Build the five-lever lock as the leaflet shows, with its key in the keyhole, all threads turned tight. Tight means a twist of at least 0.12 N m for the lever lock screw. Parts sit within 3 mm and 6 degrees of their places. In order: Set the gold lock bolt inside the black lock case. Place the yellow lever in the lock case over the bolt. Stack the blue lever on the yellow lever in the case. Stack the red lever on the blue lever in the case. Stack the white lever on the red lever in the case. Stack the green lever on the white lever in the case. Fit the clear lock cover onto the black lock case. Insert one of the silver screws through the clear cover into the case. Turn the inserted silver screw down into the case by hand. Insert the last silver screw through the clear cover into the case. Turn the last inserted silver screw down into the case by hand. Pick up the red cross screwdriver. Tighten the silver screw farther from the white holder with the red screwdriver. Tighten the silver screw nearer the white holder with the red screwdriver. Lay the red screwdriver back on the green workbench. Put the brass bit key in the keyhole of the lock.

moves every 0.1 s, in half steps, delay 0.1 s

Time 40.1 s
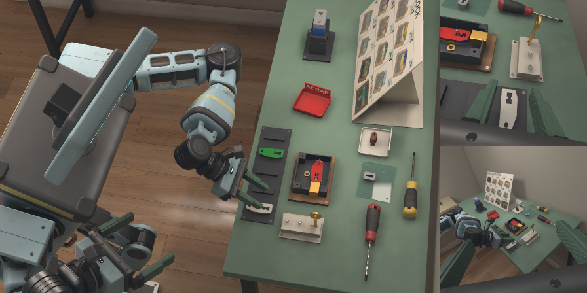C553 R450772410570530565568501427110e390825347 L500859479574564479472500404044e479829566

L498506502
hold
hold
L500512498
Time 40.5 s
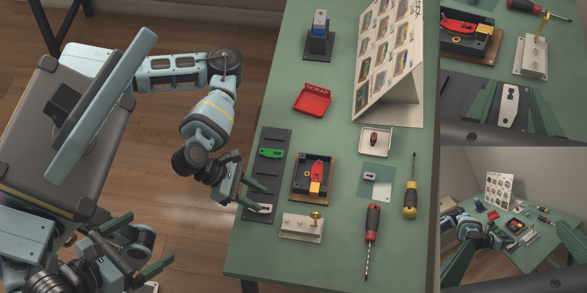C553 R450772410570530565568501427110e390825348 L499861480575564483477500403044e479829563

L502526498500498500500
L502538498
L500540498
L500528500
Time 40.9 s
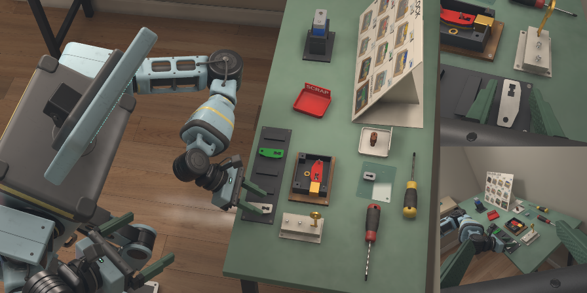C553 R450772410570530565568501427110e390825348 L499868479575564483478500402044e479833563

L500514500
hold
hold
L500500500500500502460
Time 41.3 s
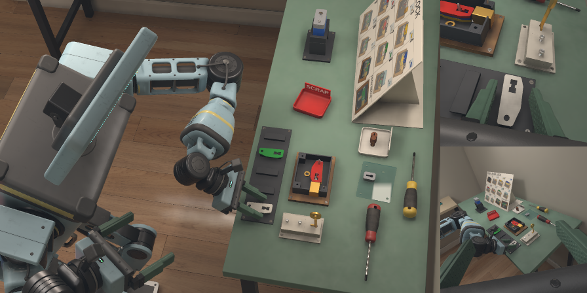C553 R450772410570529565568501427110e390825348 L499870479575564483478500402044e479834563

L500500500500500502460
L500500502500500500466
hold
L500500500
